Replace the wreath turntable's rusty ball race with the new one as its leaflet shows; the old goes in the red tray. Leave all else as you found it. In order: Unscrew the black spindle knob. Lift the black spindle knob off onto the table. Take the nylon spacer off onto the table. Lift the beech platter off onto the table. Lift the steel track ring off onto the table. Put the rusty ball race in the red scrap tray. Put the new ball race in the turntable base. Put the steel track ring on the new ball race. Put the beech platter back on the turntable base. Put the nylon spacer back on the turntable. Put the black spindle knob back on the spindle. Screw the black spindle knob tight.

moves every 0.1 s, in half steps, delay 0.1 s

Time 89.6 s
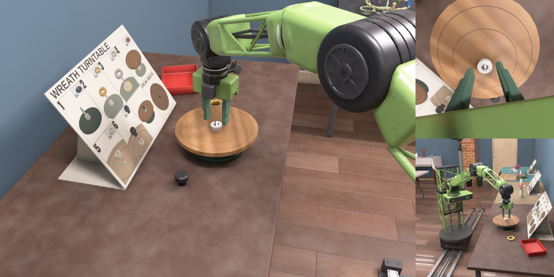C537 R503657476500600500586500450046e559564379

R500518500
R500510500
hold
hold
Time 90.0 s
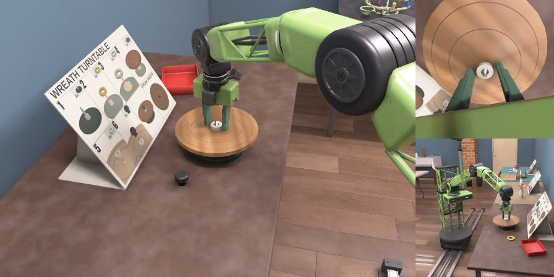C537 R503661476500600500586500450046e559566380

R500500500500500500460
R500500500500500500460
R500500500500500500460
R500500500500500500469
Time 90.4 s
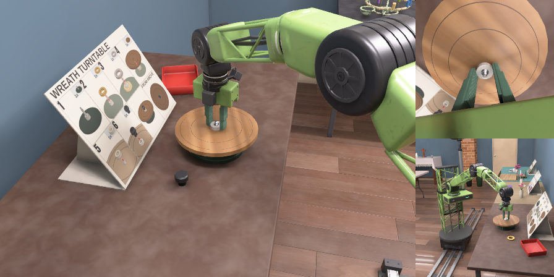C537 R503661476500600500586500450031e559566380

hold
hold
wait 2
R500482500
R500462500
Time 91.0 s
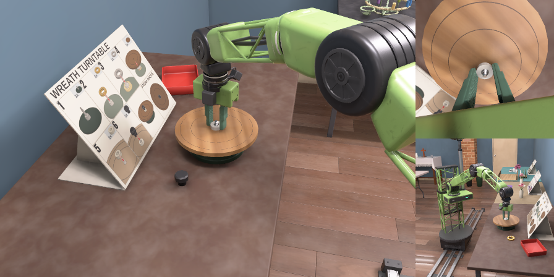C537 R503661476500600500586500450031e559566380

R500442500
R503438503
R527448515498510500500
R554468530498520500500
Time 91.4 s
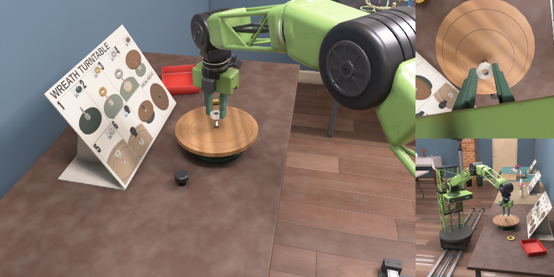C537 R503650476500600500586500450031e560562378

R574498542500528500500
R584520544500532500500
R587536547500534500500
R587542549500532498500
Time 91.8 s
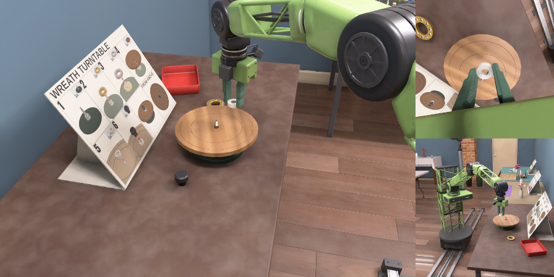C537 R517648484500600500575500434031e568562383

R583546546500532498500
R578552543500530500500
R565564535500524500500
R545574524502516500500
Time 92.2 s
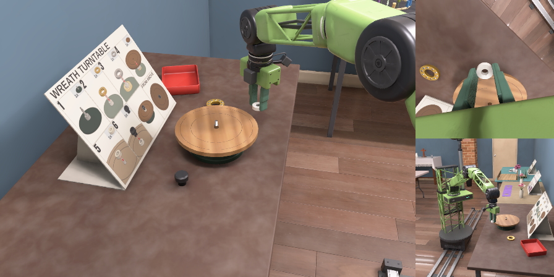C537 R535658493500600499558499418031e578568390

R522572512502510499500
R507556504
R500544500500500500500
R500532500
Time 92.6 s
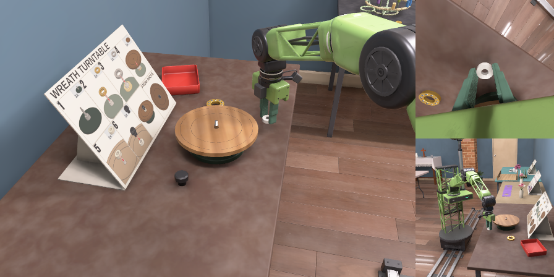C537 R541672497501600500551500414031e580574394

R500516500
R498510500
hold
hold
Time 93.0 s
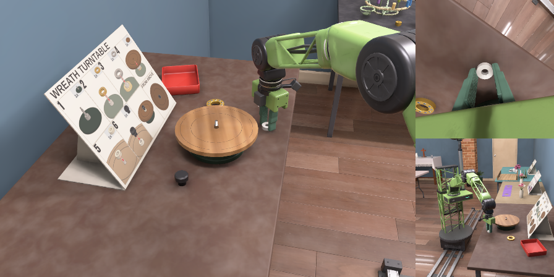C537 R541677497500600500551500414031e580576395

R500500502500500500511
hold
R500500500
hold
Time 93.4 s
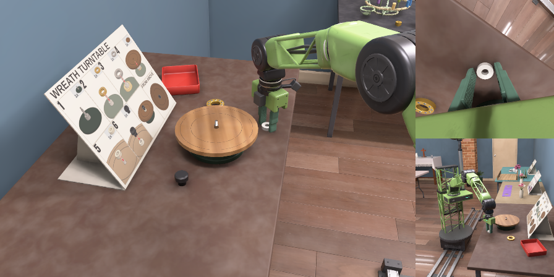C537 R541677497500600500551500414042e580576395

hold
hold
R500478500
R500454498
R495432488507500504500
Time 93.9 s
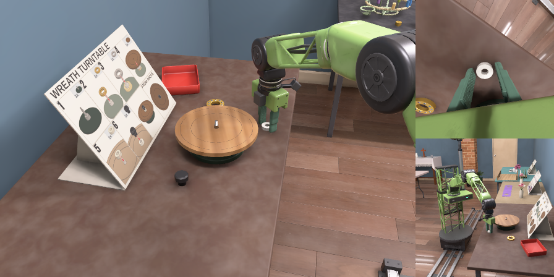C537 R541676497500600500551500414042e580576394

R489426477517500506494
R485438463525500508500
R481460454530500512500
R478480449531502514500
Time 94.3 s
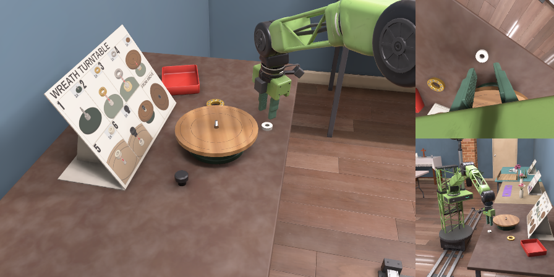C537 R539662492496599511551511415036e581557385

R479478445533502515500
R479484445535500517500
R478486447535498517500
R480486449533500517500
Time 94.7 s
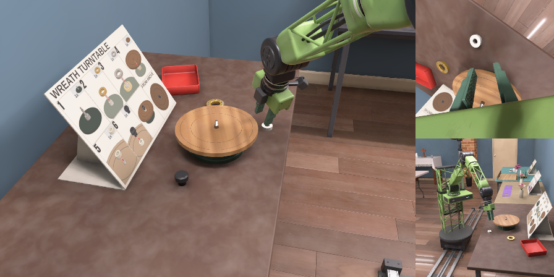C537 R534658481485593535548538420036e582535371

R476486448532500519500
R476484447532498521500
R478484447532498521500
R478484449532500521500
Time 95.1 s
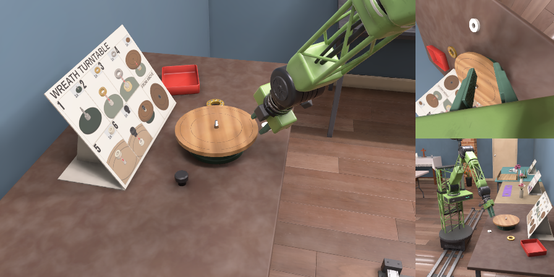C537 R530655470473578556541562433036e582523360

R476484447532498521500
R476482447532498521500
R480482448531496522500
R480484449531496522500
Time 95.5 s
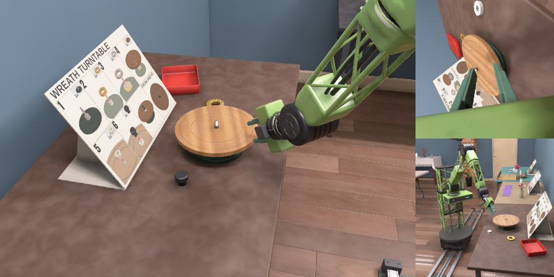C537 R525651458462558572531581451036e579519355

R479486451529496522500
R481488460522498518500
R488490472517498513500
R494494484511498507500
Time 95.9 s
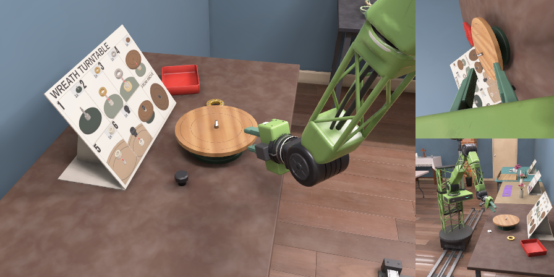C537 R521648448454536581519593469036e575520354

hold
hold
hold
hold
R500510502505500503500
